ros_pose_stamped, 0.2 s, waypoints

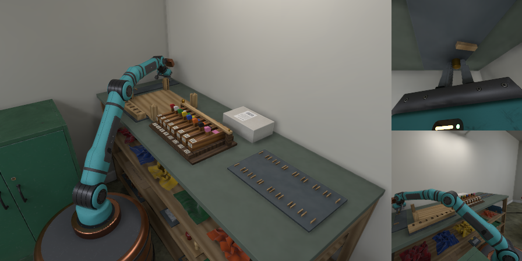R 1128 -271 887, 52 -21 -83, 37 93 -1, 19. Base. Camera -887 -622 1610, 86 6 -51, 6 -100 -1
pose: {position: {x: 1.1282, y: -0.2708, z: 0.8875}, orientation: {x: 0.181, y: 0.939, z: -0.058, w: 0.288}}
gripper: {position: 0.0188}
base: {forward: 0.0000, left: 0.0000, turn_left: 0.000}

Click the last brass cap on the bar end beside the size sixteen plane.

pose: {position: {x: 1.1281, y: -0.2713, z: 0.9004}, orientation: {x: 0.182, y: 0.937, z: -0.056, w: 0.291}}
gripper: {position: 0.0000}
